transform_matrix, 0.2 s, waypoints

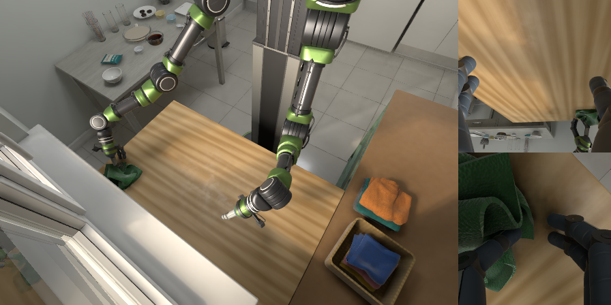R 675 -445 824, 2 2 -100, -75 -66 -2, 28, tips 0 -23 145, 12 22 146, -12 22 147. L 583 219 963, -14 -38 -91, 94 -35 0, 126, tips 0 72 146, 12 -71 147, -12 -71 147. Base. Camera 820 407 1833, -40 -35 -85, -57 82 -7
right matrix: 0.663 -0.748 0.016 0.675 -0.748 -0.663 0.018 -0.445 -0.003 -0.024 -1.000 0.824; gripper: 0.028; thumb: 0.000 -0.023 0.145; index: 0.012 0.022 0.146; middle: -0.012 0.022 0.147
left matrix: 0.319 0.938 -0.138 0.583 0.857 -0.348 -0.381 0.219 -0.405 0.004 -0.914 0.963; gripper: 0.126; thumb: 0.000 0.072 0.146; index: 0.012 -0.071 0.147; middle: -0.012 -0.071 0.147
base: 0.000 0.000 0.000

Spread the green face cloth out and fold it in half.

right matrix: 0.663 -0.748 0.016 0.676 -0.748 -0.663 0.018 -0.444 -0.003 -0.024 -1.000 0.826; middle: -0.012 0.022 0.146
left gripper: 0.125; index: 0.012 -0.070 0.147; middle: -0.012 -0.070 0.147
